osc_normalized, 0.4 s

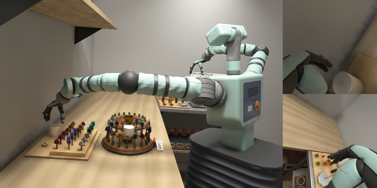R 456 -363 310, 0 0 -100, 100 0 0, 81, tips 13 -10 103, 18 89 104, 3 90 105. L 622 607 91, 0 0 -100, -87 -49 0, 66, tips 13 0 105, 20 -79 106, 6 -79 105. Base. Camera -383 1085 454, 67 -71 -20, -72 -69 7

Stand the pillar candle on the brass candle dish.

[0.000, 0.000, 0.000, 0.000, 0.000, 0.000, -1.00, 0.000, 0.000, 0.000, 0.000, 0.000, 0.000, 0.000, 0.000, 0.000, 0.004, -0.006, -0.116, 0.000, 0.000, 0.000, -0.65, 0.000, 0.000, 0.000, 0.000, 0.000, 0.000, 0.000, 0.000, 0.000, 0.000, 0.000, 0.000]
